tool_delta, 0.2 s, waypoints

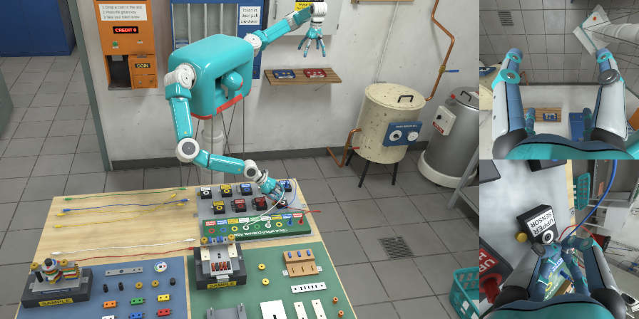R 246 1199 1308, 72 69 -7, 42 -51 -75, 3, tips 0 -4 122, 14 0 121, 0 12 121, -5 0 122. L 414 734 1945, 0 100 0, -59 0 -81, 126, tips 0 73 123, 73 0 123, 0 -73 123, -73 0 123. Base. Camera 1267, 3 60 80, 100 -4 0

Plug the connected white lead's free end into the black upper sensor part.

R497492504500499499497t500524481i472500478m500472478r530500472 L500500500 B500500500
